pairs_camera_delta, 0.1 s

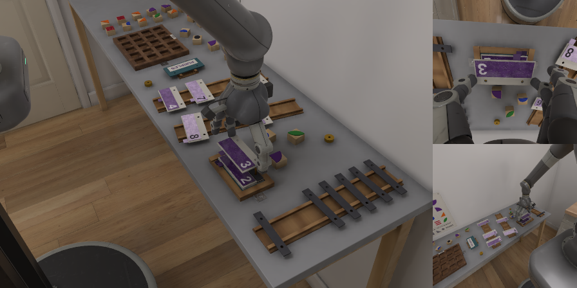R 68 5 967, 5 74 68, -47 -58 67, 114, tips 0 -71 176, 30 95 177, 0 66 179, -30 95 176. Camera 723, -7 -75 -66

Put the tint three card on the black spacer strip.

position x=+1 y=+6 z=+5 rotation rx=+0.1 ry=+0.0 rz=+0.1 grip=-15 thumb thumb_x=+0 thumb_y=+19 thumb_z=+1 index index_x=+0 index_y=+0 index_z=+0 middle middle_x=+0 middle_y=-29 middle_z=-1 ring ring_x=+0 ring_y=+0 ring_z=+0
